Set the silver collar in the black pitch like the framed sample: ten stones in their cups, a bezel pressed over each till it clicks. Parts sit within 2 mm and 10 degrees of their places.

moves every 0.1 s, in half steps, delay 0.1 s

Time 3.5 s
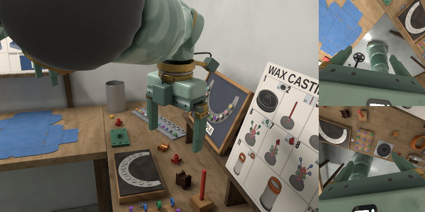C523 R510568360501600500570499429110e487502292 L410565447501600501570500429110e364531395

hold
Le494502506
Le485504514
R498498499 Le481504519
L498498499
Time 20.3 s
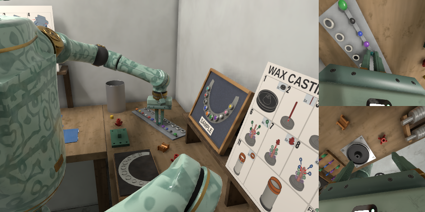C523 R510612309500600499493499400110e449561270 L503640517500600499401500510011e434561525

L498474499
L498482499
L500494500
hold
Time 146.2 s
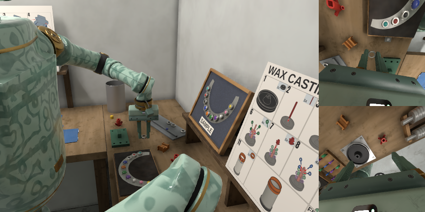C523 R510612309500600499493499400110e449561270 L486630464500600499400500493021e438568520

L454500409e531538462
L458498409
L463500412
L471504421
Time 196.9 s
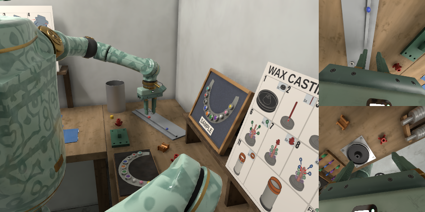C523 R510612309500600500493500400110e449561270 L492630526500600498414499450027e422553530

L513510603503492499500
L513522595502494501500
L510532573502496501500
L505536542503496499500
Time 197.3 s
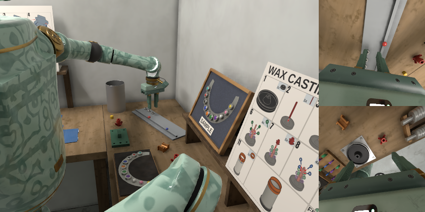C523 R510612309500600499493500400110e449561270 L494633548500600498416499445027e427557528

L503528518503498499500
hold
L500502500
hold
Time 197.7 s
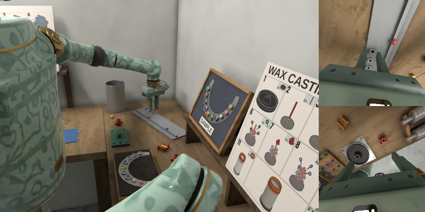C523 R510612309500600499493500400110e449561270 L495638552500600499417500444027e431562526

hold
hold
L496508499
L494516500
L496518501
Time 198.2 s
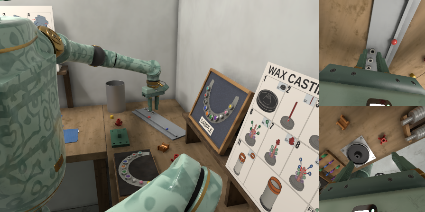C523 R510612309500600499493500400110e450561270 L495639552500600499417500444027e430562526

L498516499
L498510499
L498504499
hold
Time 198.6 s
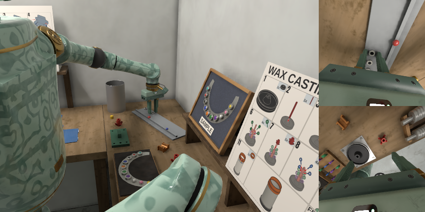C523 R510612309500600499493500400110e450561270 L494642552500600499417500444027e431563525

hold
L500500500500500500473
hold
hold
